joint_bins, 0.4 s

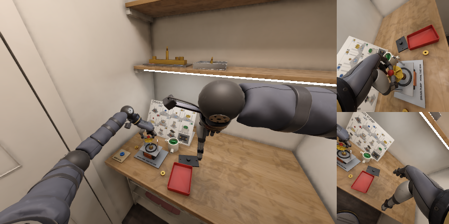R joints 116 15 -84 111 81 -96 95, 440 34 382, 0 0 -100, 100 0 0, 96, tips 15 -12 123, 21 106 124, 4 106 125, -13 107 122, -28 104 102. L joints 51 48 -31 70 86 -84 -55, 599 359 158, 0 0 -100, -47 88 0, 7, tips 16 -32 107, 18 -61 109, 7 -45 62, -10 -43 55, -22 -42 50. Torso joints 774. Base. Camera 135 34 653, 81 33 -48, 38 -93 0

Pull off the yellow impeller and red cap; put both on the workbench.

128 129 128 128 128 128 127 255 128 128 128 128 128 128 128 128 128 128 128 128 128 128 128 76 172 152 184 135 160 180 0 128 128 128 129 128 128 128 128 128 128 128 128 128 128 129 128 128 128 128
